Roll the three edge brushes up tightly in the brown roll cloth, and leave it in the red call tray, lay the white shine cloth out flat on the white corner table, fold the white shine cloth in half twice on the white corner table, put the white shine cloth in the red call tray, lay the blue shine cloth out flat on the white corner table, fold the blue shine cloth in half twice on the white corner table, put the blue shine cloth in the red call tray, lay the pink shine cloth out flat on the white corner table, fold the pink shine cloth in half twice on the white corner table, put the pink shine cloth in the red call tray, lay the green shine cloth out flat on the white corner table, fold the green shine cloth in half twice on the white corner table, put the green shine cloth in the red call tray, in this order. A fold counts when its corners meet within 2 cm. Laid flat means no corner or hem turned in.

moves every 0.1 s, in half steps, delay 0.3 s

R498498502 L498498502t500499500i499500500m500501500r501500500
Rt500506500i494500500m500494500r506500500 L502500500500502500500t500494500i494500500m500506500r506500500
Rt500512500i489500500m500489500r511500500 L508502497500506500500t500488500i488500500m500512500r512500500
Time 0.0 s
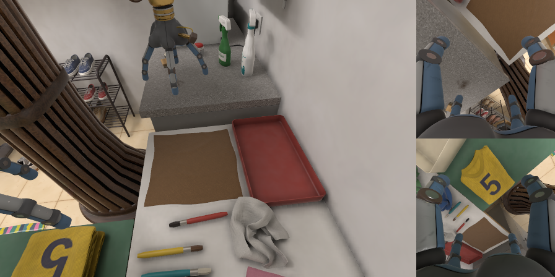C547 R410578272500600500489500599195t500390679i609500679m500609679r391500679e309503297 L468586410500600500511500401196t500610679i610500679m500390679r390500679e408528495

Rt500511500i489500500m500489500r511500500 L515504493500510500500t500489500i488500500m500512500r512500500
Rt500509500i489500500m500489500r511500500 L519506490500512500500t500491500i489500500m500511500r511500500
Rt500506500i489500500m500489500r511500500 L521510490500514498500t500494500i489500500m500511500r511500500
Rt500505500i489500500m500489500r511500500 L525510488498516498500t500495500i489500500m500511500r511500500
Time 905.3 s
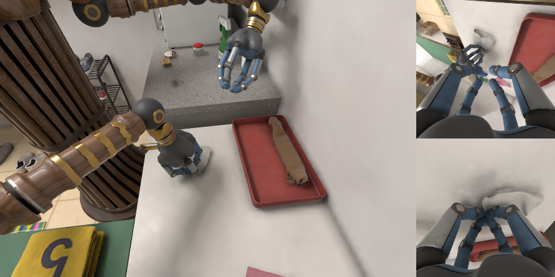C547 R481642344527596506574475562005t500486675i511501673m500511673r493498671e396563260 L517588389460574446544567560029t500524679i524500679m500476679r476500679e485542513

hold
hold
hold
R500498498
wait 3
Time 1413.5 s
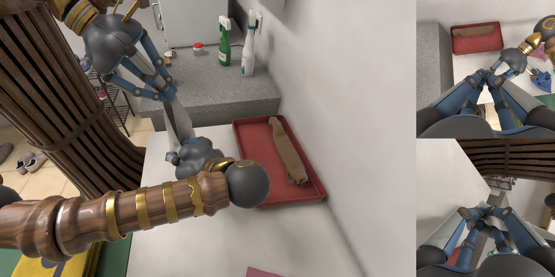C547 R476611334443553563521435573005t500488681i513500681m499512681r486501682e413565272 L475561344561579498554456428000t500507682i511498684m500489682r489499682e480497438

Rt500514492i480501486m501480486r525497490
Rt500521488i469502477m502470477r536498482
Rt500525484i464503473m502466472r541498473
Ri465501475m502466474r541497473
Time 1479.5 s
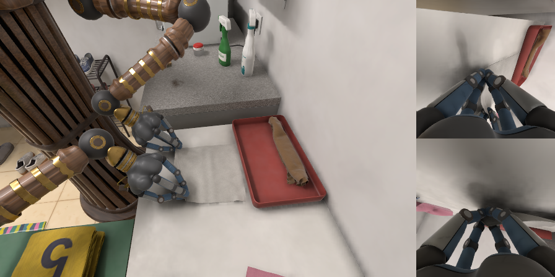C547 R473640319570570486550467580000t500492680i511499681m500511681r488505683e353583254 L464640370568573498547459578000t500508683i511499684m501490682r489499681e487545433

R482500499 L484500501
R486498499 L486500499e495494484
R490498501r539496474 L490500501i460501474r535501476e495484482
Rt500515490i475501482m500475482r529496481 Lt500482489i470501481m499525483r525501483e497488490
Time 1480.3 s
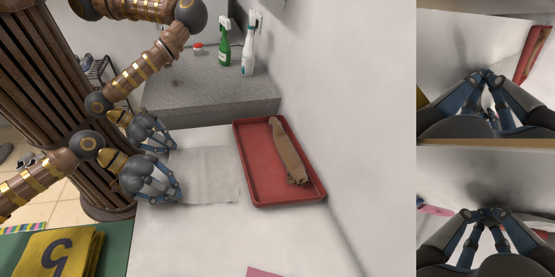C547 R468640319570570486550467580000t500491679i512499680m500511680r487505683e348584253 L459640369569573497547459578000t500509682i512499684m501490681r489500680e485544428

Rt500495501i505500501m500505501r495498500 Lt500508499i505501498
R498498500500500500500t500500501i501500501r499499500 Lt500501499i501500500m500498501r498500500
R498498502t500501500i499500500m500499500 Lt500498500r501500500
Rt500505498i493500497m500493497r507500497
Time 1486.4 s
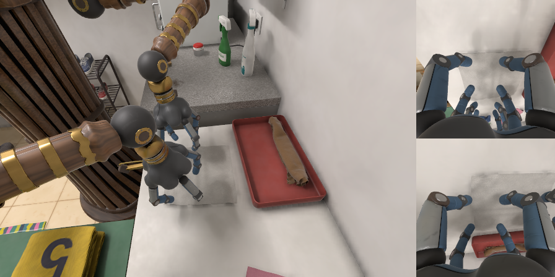C547 R479629321515598511566482573090t500445679i555500678m500555679r445500678e387541254 L476629363515598488567499574090t500555679i554500678m500445679r445500678e494528468

R525510512501500510500 L526510494499502510500
R521510510501500510500 L522510494499502508500e500518500
R513510509502500506500e530510518 L516512497498502506500e500514498
R506510506500500504500e519504513 L510510497
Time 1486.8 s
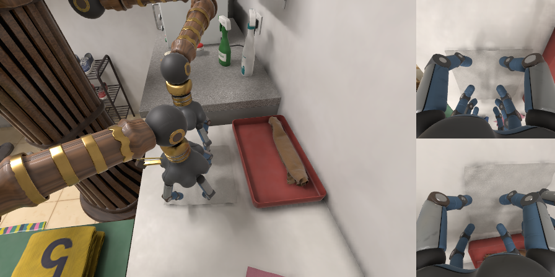C547 R486632324504599513568488573090t500445679i555500678m500555679r445500678e398543259 L484632361504599487568507573090t500555679i554500678m500445679r445500678e494533470

R502508502 L504508500
R498514502 L498514502
R498514502 L498514502
R500512502 L498514502
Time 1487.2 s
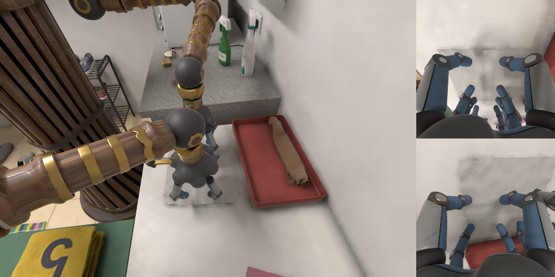C547 R488634325499599514568491573090t500445679i555500678m500555679r445500678e402544261 L487634360500599486569510572090t500555679i554500678m500445679r445500678e494535470

R500512502 L498514502
R498512502 L498512502
R498512502 L498510502
R498508502 L498508502
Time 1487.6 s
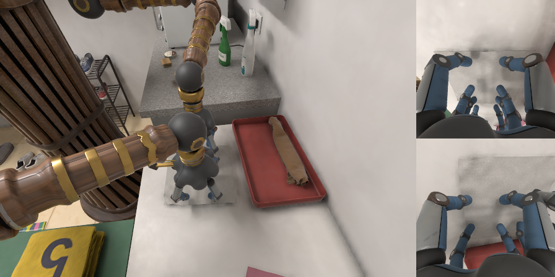C547 R488638325499599514568491572090t500445679i555500678m500555679r445500678e402547262 L487638360501599486569510572090t500555679i554500678m500445679r445500678e494537469

R498506502 L500508502
R498506502 L500506502
R500506502 L498504502
R500504502 L498504502
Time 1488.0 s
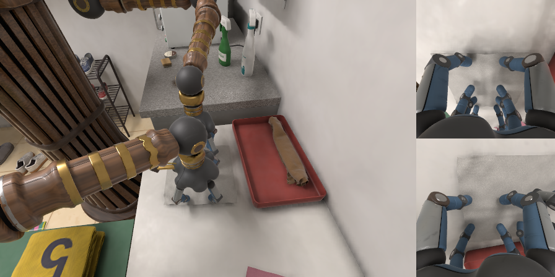C547 R488640325499599514568491573090t500445679i555500678m500555679r445500678e402548262 L487640360501599486569510572090t500555679i554500678m500445679r445500678e494539469

R498502502 L498504502
Rr500500501
Li501500501
R498502502t500499500 L498502502
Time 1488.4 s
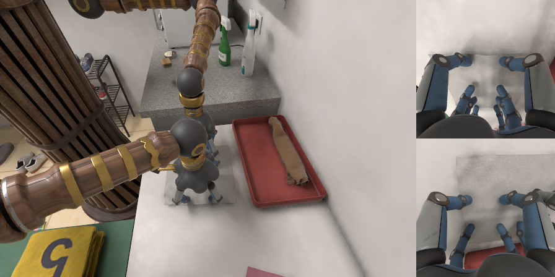C547 R488642325499599513568491572089t500446679i555500678m500555679r445500678e402549262 L487642360501599486569510572090t500554679i554500678m500445679r445500678e494540469

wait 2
R500508498502500500500t500501500i498500500m500498500r502500500 L498506504t500499500i498500500m500502500r502500500
R500510496t500507499i490500498m500489498r511500498 L499510508t500493499i490500498m500510498r510500498
R498512496t500514496i479500494m500479494r520500494 L499512510498498500500t500486496i480500494m500521494r520500494
R500512496t500520494i471500490m500471490r529499490 L499512508t500480493i472501490m500530489r529500490
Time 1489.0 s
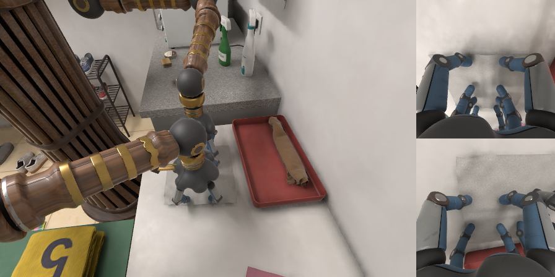C547 R489642325500599513568491572089t500446678i555500678m500555679r446500678e402549262 L487642360501599486569510572089t500554679i553500678m500445679r446500678e494540469

R500510496t500516495i477500492m500477492 L497510508498500502500t500483495i477501492m500523492r523500492
R498506496t500508500i489500498m500489498r511500498 L497506508t500492499i489500498m500510498r511500498
R498502496502502498500t500500503i501500504m500501504r498500504 L497500508t500500503i501500504m500498504r498500504
R498500496t500497504i506500505m500506505r494500505 L497500508t500503504i506500505m500494505r494500505
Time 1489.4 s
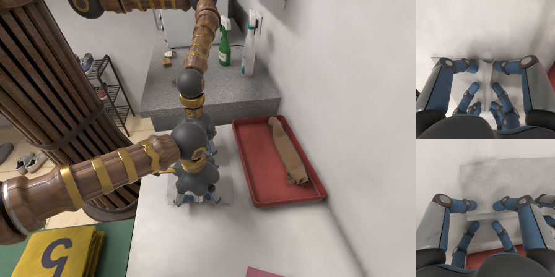C547 R489644324499599514568491572041t500467672i528500670m500528670r473500670e402550262 L487644362500599486568510572041t500534672i527500670m500473670r472500670e494541471

Rt500493504i508500504m500508504r492500504 Lt500506504i508500505m500492505r492500505
R498504498t500490505i511500504m500511504r489500504 L500504506t500510504i512500504m500489504r489500504
R498504498t500486505i513500504m500514504r486500504 L500504506t500513505i514500504m500487504r487500504
R498504496t500488505i509500503m500509503r488500504 L501504508t500511505i513500504m500491503r491500503
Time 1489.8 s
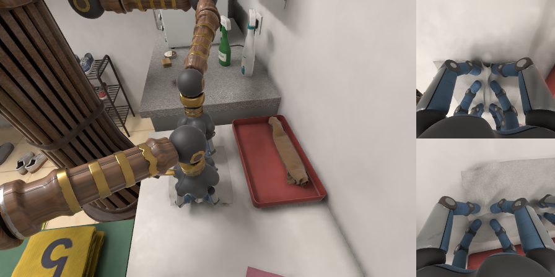C547 R489643323500599514569490572040t500470673i530500674m500530675r470500674e401550261 L486643363500599486568510572042t500531674i529500674m500470674r470500674e494541472

Rt500488506r489500505 Lt500511505i511500504
R498510498t500493505i499500501m500499501r495499504 L500510506t500506504i506501504m500501501r501500501
R498510496t500498501i493500498m500493498r501499500 L500510506t500502502i499501501m500506498r506500498
R498512496t500505499i484500495m500484495r511499497 L501512508t500495499i490501497m500515495r515500495
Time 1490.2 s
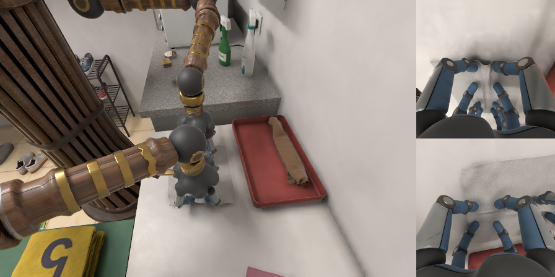C547 R489643322500599514569490572058t500464676i542500678m500542678r462501676e401550261 L486643363500599486568510572059t500536676i537499676m500458679r458500679e494541472

R498512496t500510496i478500491m500477491r519499492 Lt500488496i480501492m500523490r523500490
R500510498t500510496i480500491m500480491r518499492 L496510506t500488495i479501491m500522490r522500490
R500506500t500508498i486500494m500486494r514500494 L496506504t500491497i485500494r515500494
R498502500t500501501i497500500m500497500r503500500 Lt500513507i516500508m500484508r484500508
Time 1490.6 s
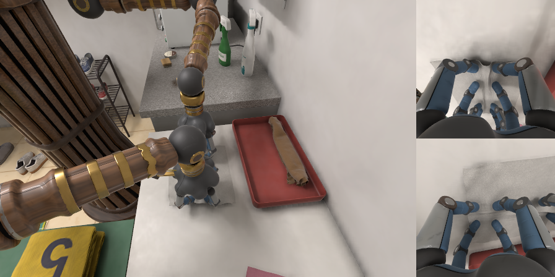C547 R489643321499599514569490572037t500471674i528500674m500528674r472500674e401550261 L487643364501599486568510572038t500529674i528500674m500472674r471500674e494541472

Rt500496504i505500505m500505505r495500505 L498498504t500519510
Rt500493505i509500506m500509506r491500506 Lt500522510r482500508
R498498502t500494505i507500505 L498504502t500520508i512500505
Rt500496503i503500502m500503502r497500502 Lt500518506i509500503
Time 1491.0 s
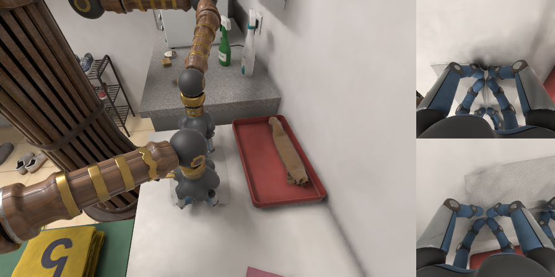C547 R489644321500599514569490572020t500478672i518500671m500517671r482500671e400551261 L487643364500599486568510572037t500527674i527500675m500471676r471500676e494541473

Lt500517506i508500503m500499501
Rt500498502i499500500m500499500r501500501 Lt500516505i508501503
Lt500516505
Rt500496503i501500501m500501501r498499501 Li507501503
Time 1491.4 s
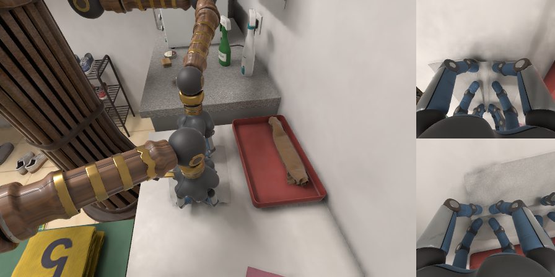C547 R489643321500599514569490572028t500476674i524500675m500524675r476501675e400551261 L486642364501599486568510572052t500535678i535500678m500464678r464500678e494540473

R500504502i503500502m500503502r497499502
Rt500495503m500504502r496499502
Ri503500502r496500503
Rt500495503i503500501m500503501r495500502
R500506500m500502501 L503518508t500512505
R500508500498498500500t500495503m500502501r495500502 L505524512t500510504i505501502m500501500
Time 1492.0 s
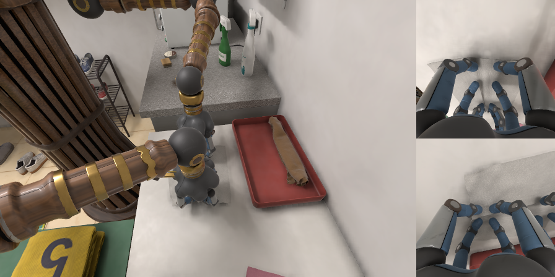C547 R489643321500599514569490572031t500476675i527500677m500527677r476500676e400551261 L486642364501599486568509572055t500538679i536500679m500463679r464500678e494540472

Rt500494503i502500501m500502501r495499502 L505526512t500500501i498501500m500504499r502500500
R500508498m500502501 L503526512t500494498i490502497m500511496r509500497
Rt500491504i504500501m500504501r493500503 Lt500490496i483502493m500518492r517500493
R500510496t500494504i501500501m500501501r494500503 L496520506t500488495i480502491m500522490r522500490
R498508496t500495503i497500499m500498499r497500502 L494514504t500490496i482501491m500520490r520500490
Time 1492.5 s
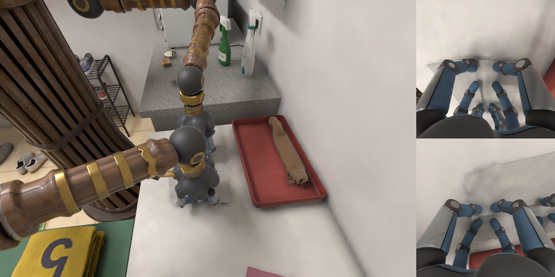C547 R489643321500599513568491572033t500476675i529500678m500529678r475500676e401550261 L487642364501599487568509572049t500533678i534498677m500465679r465500678e494540473

R498504494t500499501i491500497m500492497r502500500 L494504504t500493498i487501493m500514493r514500493
R498502494t500505498i483500492m500483492r511499495 L496496504t500496500i492500497r508500497
R498498496t500511494i476500487m500476487r520499489 L498492504t500497500i493500498m499507497r507499497
R498494498t500512494i479500488m500478488r520499489 L498492506t500496499i492500497m499508497r508499497
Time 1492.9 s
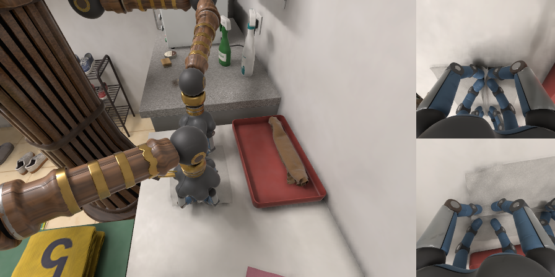C547 R489643321499599513568491572034t500476676i529500678m500530678r474501676e401550261 L487645366501599486568510572010t500517670i512500668m501488669r487501669e494542474

R498494498t500509496m500487493 L499496508t500495498i491500496m499509496r509499496
R498498496i491502495r510500495 L499498508t500494498i490500495m499510495
R500500496t500507497i491502495m501491495r511499494 L499500508t500496499i493500497m499507497r506498497
R500500494i492502496m500490495 L499500508t500501502i500500502m499500502r499498502
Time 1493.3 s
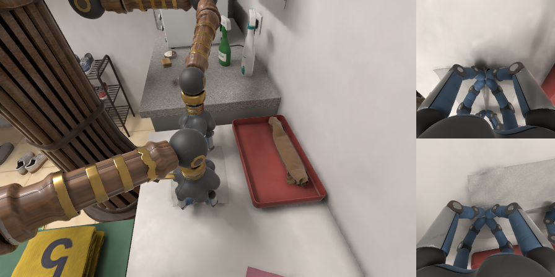C547 R489643319499599514568490572007t500484672i511498669m499511669r487500670e400550261 L487644366500599486568510572008t500516672i512500670m501489670r488502670e494541476

R500500494t500507497i491502496r512499494 L499502510t500502502i501501502m499499502
Rm500490495 Lt500499500i498501499m499503499r503499499
R498498498t500507496i491502495m500489494r513498493 Lt500496499i493501497m500508496r507500497
Rt500508495i490502494m500488493r514498492 L498500504t500494498i490501495m500511494r510500495
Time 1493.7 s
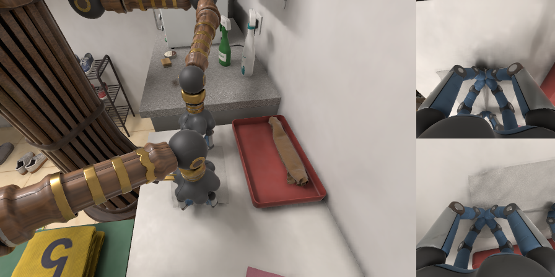C547 R489643318500599514568490572004t500486672i508498669m500510670r488502670e399550260 L487644368500599486568511572009t500516673i512499672m500487672r487501672e494541477

Ri489502494 Lt500492497i488501493m500514492r513499493
Rt500509495 Lt500490495i485502491m499516490r515499491
Ri489502493m499487492 Li484502490r516499490
Lm499517489
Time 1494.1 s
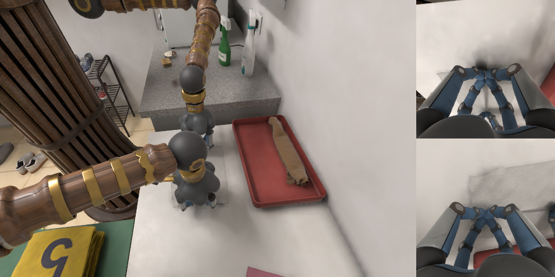C547 R489643318500599514568490572005t500486673i508498671m501510671r489502672e399550260 L487644368500599485568511572006t500514674i511498673m501488673r488501672e494541477

Ri488502493r515498492 Lt500490494
Rt500509495
Rr515497491
Rt500510494i488502492m499486491
Rr516497490
Ri487502492
hold
Rm499485491
R498500502 L498498500
R498500506t500511494 L498494494502500500500
R498502506 L498494494
Lt500493496i487503492m500513492r510497494
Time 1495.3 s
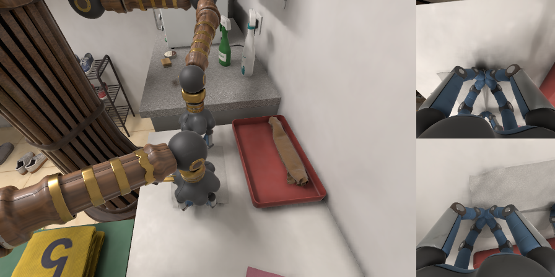C547 R489643318500599514568490572004t500486674i508498671m501510672r489503673e399550260 L487644368500599485568511572006t500513674i511497673m500488673r491503671e494541477

R498504504m499485490 L500500500t500498499i495503498m501503499r501498500
Ri486502491 L500502500t500500501i498503499m501501500r498498502
R498504506t500508496i491502495m499489494r513497493 L498502498t500500501i498502500m501500501r497498503
R498504506t500506497i494502497m499492496r509497495 L498500498t500500501i499502500r497498502
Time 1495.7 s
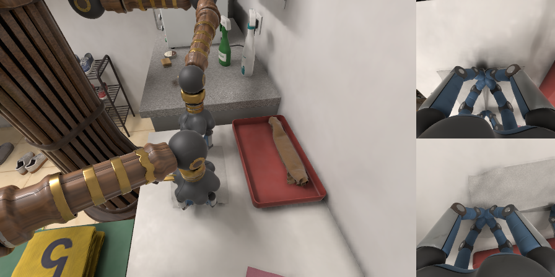C547 R489643318500599514568490572004t500486675i508498671m501510672r489503673e399550260 L487643367500599486568510572004t500514674i512498673m499490672r492502671e494541476

R498504506t500505497i496502498m499494497r507498496 L500500498t500501500i500501500m501500500r497499502
R498502506t500499500i503502502m499501501r500498500 L500500496t500503501i504501502m501496502r494499503
R498502506t500491503i514502506m499512505r489498504 Lt500509503i511501504m501489504r488499505
R499502508t500492504i514502507m499512506r490498505 L498500498t500507503i509501504m501491504r491499504
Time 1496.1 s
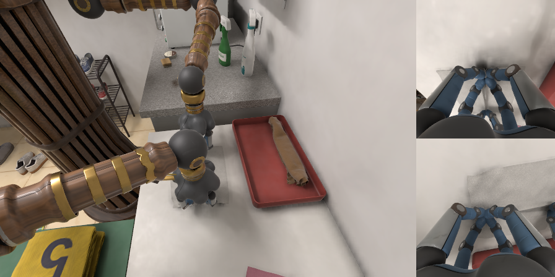C547 R489643319500599514568490572005t500486675i508498672m501510673r488502674e400551261 L487643367500599486568510572009t500515676i512499674m499487675r489501673e494541475

Rt500488504i517502506m499515505r485499505 L498500498t500513504i512500503m500489503r489500503
R496500506t500489504i507501502m500506502r493499503 L500502498t500510503i508500502m500496501r496500501
R496502506t500485503i507500500m500507500r488499502 L500502498t500514503i513500502m500493500r493500500
R498504506i502500500m500502500r492499502 L500502498t500511503i509500502m500498500r498500500
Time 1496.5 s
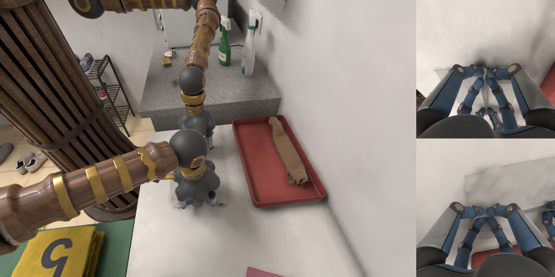C547 R489643320500599513568490572019t500481677i520499678m500520678r481500677e400551261 L487643365500599486568510572021t500520677i519500677m500479678r479500678e494541474

R498504506t500486503i505500500m500505500r488500502 L498504498t500514503i513500502m500493500r494500500
R498504506t500488503i502500500m500502500 L498504498i509500502m500497500r497500500
R496504506t500484502i507500500m500507500r485500501 L498504498t500515502i514500501m500493500r492500500
R496504506t500488502i503500500m500503500r489500501 L500506498t500511502i510500502m500497500r496500500
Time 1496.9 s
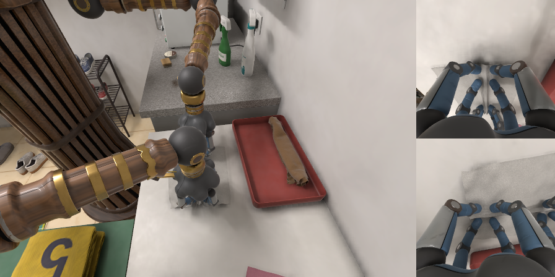C547 R489642321500599513568491572036t500472678i527500679m500527679r473499678e400550261 L487642365500599487568510572037t500529678i529500678m500473679r473500678e494541473

Rt500485502i508500500m500508500r486500501 L500506498t500514502i513500501m500493500r493500500
R498504504i505500500r489500501e506500504 L500504500i511500502e500500496
R498504504t500486502i507500500m500507500r487500501 L500504500t500515502i514499501m500493500r494500500
R496504504t500488502i506500500m500506500r489499501 L500504500t500513502i511499501r495500500
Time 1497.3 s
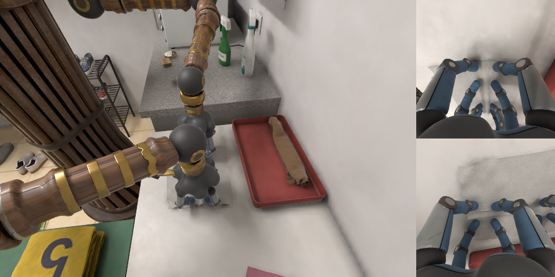C547 R489642322500599513568491573050t500462678i533500679m500532679r463500678e401550261 L487642364500599487568509572050t500537678i537501678m500467679r467500678e494541472

R496504504t500488502i506500500m500505500r490499501 L500504500t500514502i512498502m500495500r495500500
R496506504502502500500t500486502i498500500m500499500r488499501 L500506500t500514502i511498502m500494500r494500500
R496506504t500493502i498500500m500498500r495499501 L500506500i510498502
R496506504t500499501i501500500m500501500r499499501 L500504498t500516502i513497502m500501500r501500500
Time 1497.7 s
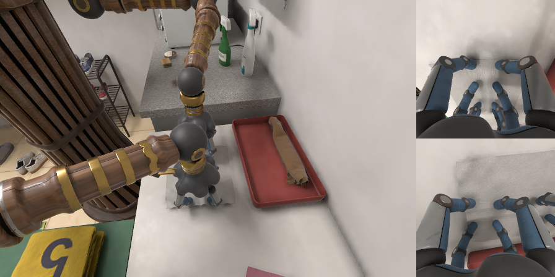C547 R489642323499599513568491573067t500454678i540500679m500540679r453501678e402549262 L487642363500599487568509572065t500545678i546501678m500460679r460500678e494540471

R498506504t500502501r501499501 Lt500508502i508497502r502500500
R498506506t500502500i505500500m500505500r501499500 L500506500t500501501i502498501m500494500r494500500
R499506508t500499500i508500500m500508500r499499500 L500506500
R497506508t500502500i505500500m500506500r501499500 L498506498i500498501
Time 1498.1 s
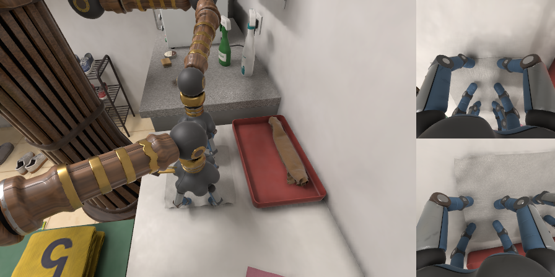C547 R489642323499599513569491572071t500450679i540500679m500540679r450501678e402549262 L487642362500599487568510572075t500551678i550501678m500457679r457500678e494540470

R497504508t500496500i508500500m500509500r495499500 L498504496t500503501i504498501m500494500r494500500
R497504508t500498501i503500500m500503500r498500501 L498504496i504499501m500498500r498500500
R499504508t500492501i507500500m500507500r492500501 L498504496t500507501i508499501m500495500r495500500
R499504508t500495501i502500500m500501500r495500501 L498504496t500505501i506498501m500499500r499500500
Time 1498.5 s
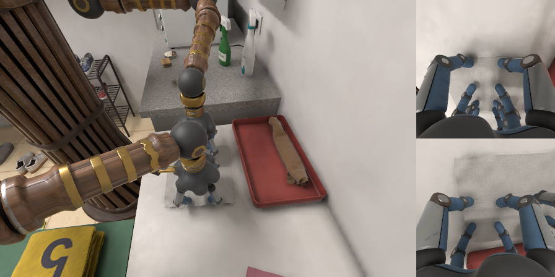C547 R489642324499599513569491572077t500451678i547500679m500547679r451500678e402549262 L487642361500599487568509573080t500550678i549500678m500450679r451500678e494540469

R497504508t500491501i505500500m500505500r491500501 Lt500508501i510498501m500496500r496500500
Rt500492501m500503500r491501501 Lt500508501i510497501
Rt500492501 Lt500509501i510497501
Rr493501501 L500504500i510497501
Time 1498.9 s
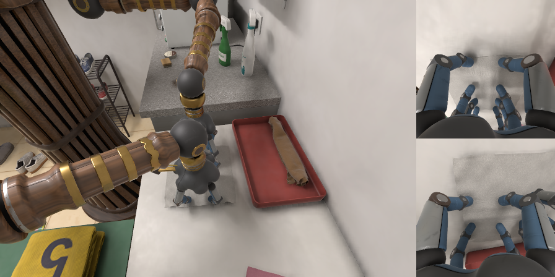C547 R489642325500599513569491572086t500448678i553500679m500553679r448499678e402550262 L487642360500599487568509573086t500552678i552501678m500447679r447500679e494540469

Li509496502
Lt500507502i507497502
Rt500498501i498500500m500498500r498501501 Lt500503501i503498501m500502500r501500500
Rt500503500i493500499m500493499r505500500 Lt500497500i495499500m500507499r506500499
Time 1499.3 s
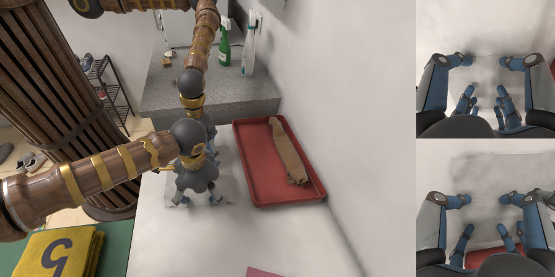C547 R489642325500599513569491572093t500443679i556500679m500556679r443500678e402550262 L487642360500599487568509573092t500556678i557500678m500444679r444500679e494541468

Rt500506499i490500498m500490498r509500499 Lt500494499i492500499m500509498r509500498
Rt500506499 Lt500495499r507500499
Ri497500500m500497500r504500500 L498504502t500497500i497500500m500502500r503500500
hold
Rt500501501i501500501m500501501 Lr499500501
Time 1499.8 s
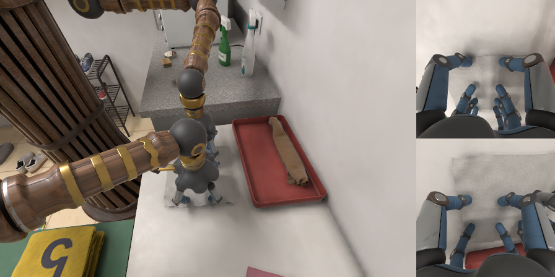C547 R489642325499599513569491572080t500448678i547500677m500547677r450500678e402550262 L487642360500599487568509573080t500551678i551500678m500452677r451500677e494541468

hold
R496502506r499500501 L494504502i501500501
R493504507 L492504505m500499501
R491504507 L488504505i502500501
R489504507 L486504505
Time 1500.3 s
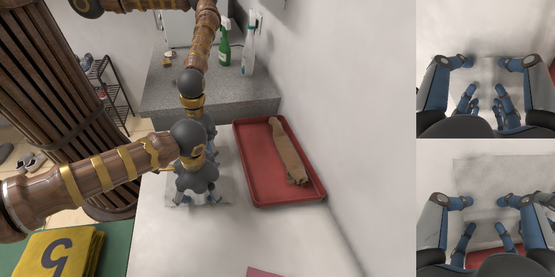C547 R489642325499599513569491572078t500450678i548500678m500548678r451500678e402550262 L487642360501599487568509572080t500551678i550500678m500451678r451500678e494541469

R487504507 L487504507
R485504509502498502500 L485504507
R485504509 L483504507
R481504510 L481504510498498500500
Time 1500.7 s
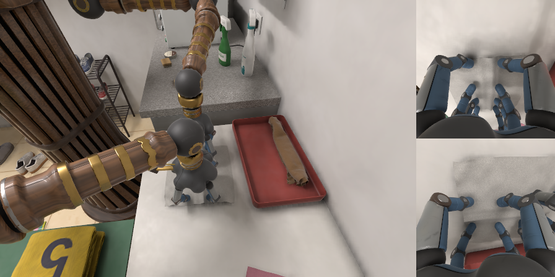C547 R487642326500599513569491572077t500451678i548500678m500548678r450501678e401550261 L485642361501599487568509572080t500550678i549500678m500450679r451500678e494541469

R477504510502500500500 L477504510e500500504
R473504512e492500495 L473504510
R471504512 L469504513
R469504515502498502500 L467504515498498502500
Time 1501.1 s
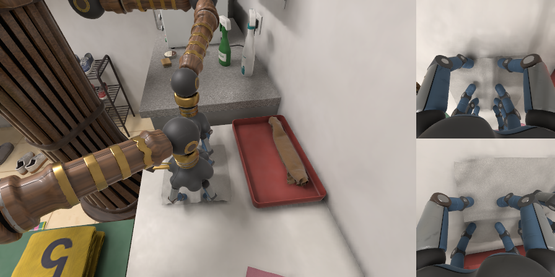C547 R484642327500599513568491573077t500451678i548500678m500548678r450501678e399550260 L482642362501599487568509573080t500550678i549500678m500450679r451500678e494540470

R467504515 L465504515
R465504515 L463504515500498500500t500501501
R463502515502498502500 L461504515500498500500
R463502515 L463504515
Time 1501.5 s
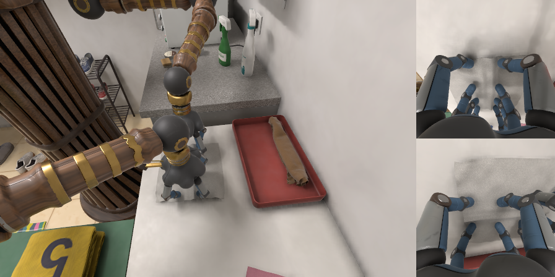C547 R478642329500599513567490574077t500451678i548500678m500548678r450501678e397549259 L475642364501599486567510573080t500550678i549500678m500450679r451500678e494540471

R465504515 L463504515498498502500e500504504
R465504517502498502500e490500495 L463504515m500501500
R465502515 L463504515500498502500i502500501
R467504513 L465506515
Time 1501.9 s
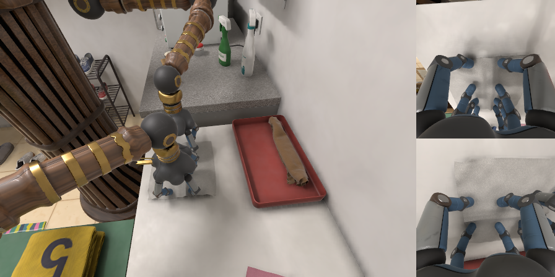C547 R470642332500599513566490574077t500451678i548500678m500548678r450501678e393550257 L468642367501599487566509574080t500550678i549500678m500450679r451500678e494539472

R467504515 L465506515498498500500
R471502514500498500500 L471504512
R475502512 L473504512498498502500
R479502510 L477504512t500500501
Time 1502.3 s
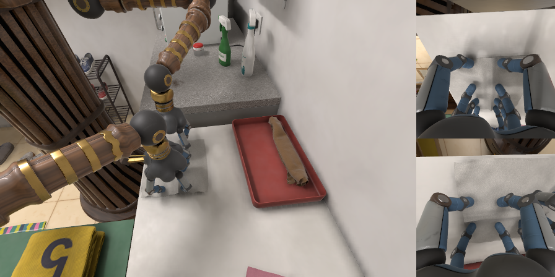C547 R464642335499599513566490575077t500451678i548500678m500548678r450501678e390549255 L461642370502599487566509575079t500550678i548500678m500451679r451500678e494539471

R481502510502500502500 L479506510
R485502507 L483506507
R488502505 L488506505498498502500i502500501m500501500r501500500
R492502505 L492506505
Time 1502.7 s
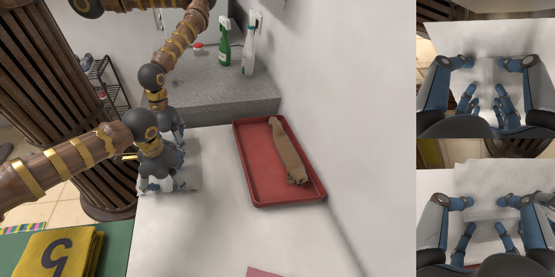C547 R459642336499599513565491576077t500451678i548500678m500548678r450501678e389549255 L456642371502599487565509575078t500549679i548500678m500451679r451500678e494540471

Lt500501500
Lt500501500
Lt500500501
Lt500500501i502500501
